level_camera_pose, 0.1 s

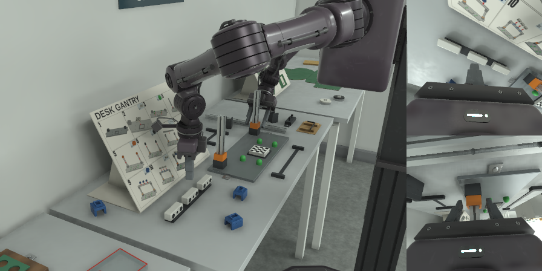R 219 563 1479, -31 74 -60, 89 0 -46, 56. L -28 526 970, 1 100 0, 13 0 99, 0. Base. Camera 1399, 1 39 92, 100 -2 0
R555641620469574440589500454056 L493631492501600500513500599000 B500500500

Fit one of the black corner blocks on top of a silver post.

R555639621
